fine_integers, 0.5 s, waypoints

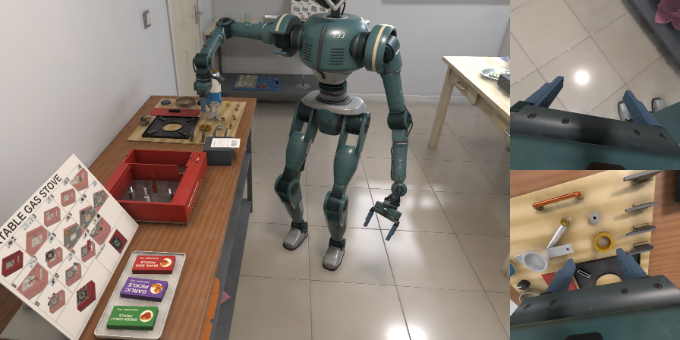R 339 -464 921, 1 0 -100, 89 45 1, 76. L 224 370 468, 51 -17 -84, -35 -94 -2, 110. Base. Camera 1620 631 1618, -71 -46 -53, -54 84 -1
33919,-46424,92092,16476,26626,14,7627,22353,37035,46817,28983,-5261,8481,11000,0,0,0

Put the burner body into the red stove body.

21170,-52438,90979,16633,26626,-90,7627,22356,37031,46805,28985,-5261,8473,11000,0,1,0
